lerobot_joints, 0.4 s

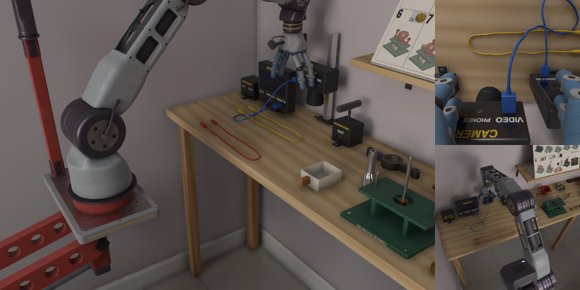R joints -4 38 71 0 70 -86, 978 46 170, 3 0 -100, 0 100 0, 126, tips 18 -72 147, 18 70 149, -18 72 147, -18 -72 147. Torso joints 313. Base. Camera 38 -1042 655, 46 77 -45, 85 -53 -3
{"j1.pos": -4.0, "j2.pos": 38.0, "j3.pos": 70.6, "j4.pos": -0.2, "j5.pos": 69.9, "j6.pos": -86.2, "grip.pos": 100, "thumb_x.pos": 18.1, "thumb_y.pos": -72.2, "thumb_z.pos": 147.2, "index_x.pos": 18.4, "index_y.pos": 70.3, "index_z.pos": 148.5, "middle_x.pos": -18.4, "middle_y.pos": 72.5, "middle_z.pos": 147.3, "ring_x.pos": -18.4, "ring_y.pos": -72.5, "ring_z.pos": 147.4, "t1.pos": 313.3, "forward.pos": 0.0, "left.pos": 0.0, "turn_left.pos": 0.0}

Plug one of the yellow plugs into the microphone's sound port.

{"j1.pos": -4.1, "j2.pos": 37.5, "j3.pos": 70.8, "j4.pos": -0.3, "j5.pos": 70.2, "j6.pos": -86.1, "grip.pos": 98, "thumb_x.pos": 18.1, "thumb_y.pos": -65.9, "thumb_z.pos": 146.6, "index_x.pos": 18.4, "index_y.pos": 70.7, "index_z.pos": 146.6, "middle_x.pos": -18.4, "middle_y.pos": 70.4, "middle_z.pos": 146.9, "ring_x.pos": -18.4, "ring_y.pos": -70.7, "ring_z.pos": 146.8, "t1.pos": 313.3, "forward.pos": 0.1, "left.pos": 0.0, "turn_left.pos": 0.0}
